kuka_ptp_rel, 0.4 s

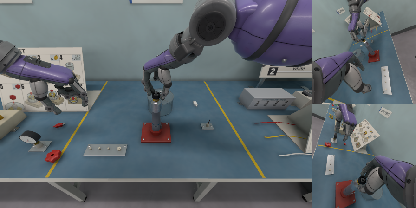R joints 142 37 -92 110 91 -59 25, 506 -1 208, 1 1 -100, 63 78 1, 29, tips 15 25 124, 24 69 126, 6 69 125, -10 40 66. L joints 142 77 -90 116 114 -69 -22, 450 235 203, 0 1 -100, -49 87 0, 32, tips 15 -14 124, 15 -79 126, 6 -44 74, -10 -40 65. Torso joints 309. Base. Head 0 40. Camera 202 0 420, 77 0 -64, 0 -100 0

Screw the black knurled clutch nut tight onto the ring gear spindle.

R: PTP_REL {A1 0.39, A2 -0.50, A3 -0.23, A4 -0.30, A5 -0.32, A6 -0.82, A7 1.66}
R: GRIP(19.6)
R: SET_thumb({thumb_x 0.2, thumb_y 3.7, thumb_z 0.0})
R: SET_index({index_x 0.0, index_y -6.3, index_z 0.0})
R: SET_middle({middle_x 0.0, middle_y -5.1, middle_z 0.0})
L: GRIP(32.1)
